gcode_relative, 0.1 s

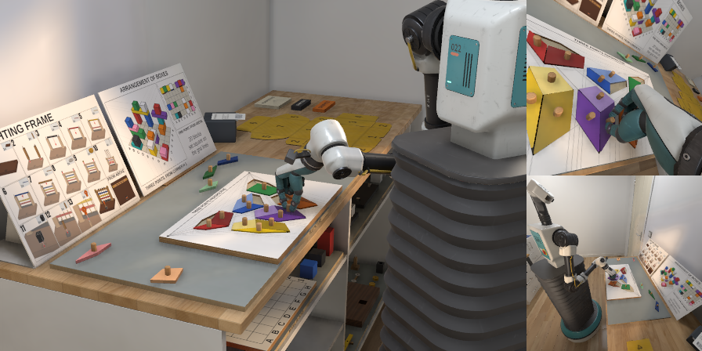R 264 -353 907, 2 -3 -100, 30 -95 3, 2, tips 15 33 124, 16 56 126, 7 44 71, -10 41 63, -21 39 57. Base. Camera 991 1062 1567, -40 -85 -34, -91 42 0

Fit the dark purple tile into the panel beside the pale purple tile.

G91 G1 X-0.1 Y-0.1 Z1.2 A0.0 B0.0 C0.0 S2.4
M100 (thumb) 0.0 -2.0 0.0
M100 (index) -0.1 2.0 0.0
M100 (middle) 0.0 1.0 0.5
M100 (ring) 1.0 0.0 0.4
M100 (little) -1.1 0.0 0.5
